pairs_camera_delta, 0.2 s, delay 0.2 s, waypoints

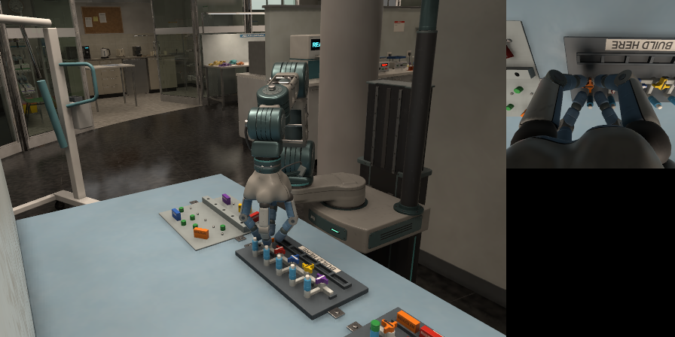R 36 152 933, 3 95 32, -20 32 -92, 26, tips 0 -22 157, 22 0 158, 0 22 158, -22 0 157. Base. Camera 502, -3 -95 -32

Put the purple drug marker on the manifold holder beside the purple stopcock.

position x=-5 y=-32 z=-1 rotation rx=+0.0 ry=-0.1 rz=+0.1 grip=+4 thumb thumb_x=+0 thumb_y=-3 thumb_z=+0 index index_x=+3 index_y=+0 index_z=+0 middle middle_x=+0 middle_y=+3 middle_z=+0 ring ring_x=-3 ring_y=+0 ring_z=+0 | base forward=+0 left=+0 turn_left=+0.0
